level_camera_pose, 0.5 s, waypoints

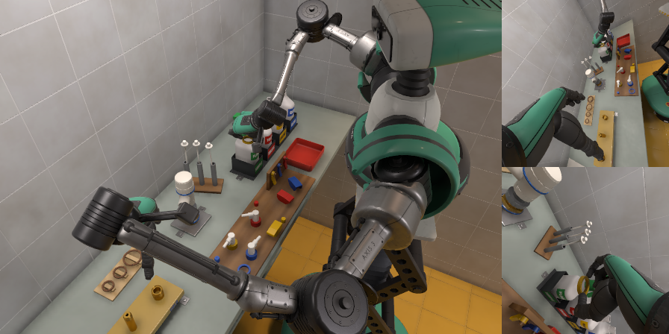R -20 780 995, 17 88 45, -94 1 35, 20, tips 17 22 107, 17 70 108, 6 44 66, -10 42 59, -22 41 54. L -187 564 419, 0 100 0, 11 0 -99, 96, tips 15 12 123, 21 -106 124, 4 -106 125, -13 -107 122, -28 -104 102. Base. Camera 1823, -1 67 74, 100 2 0
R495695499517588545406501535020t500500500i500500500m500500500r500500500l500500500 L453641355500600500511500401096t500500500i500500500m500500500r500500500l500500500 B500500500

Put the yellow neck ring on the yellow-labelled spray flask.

R499682525506588547401500512005t500503499i500495498m500501498r500501498l500501498
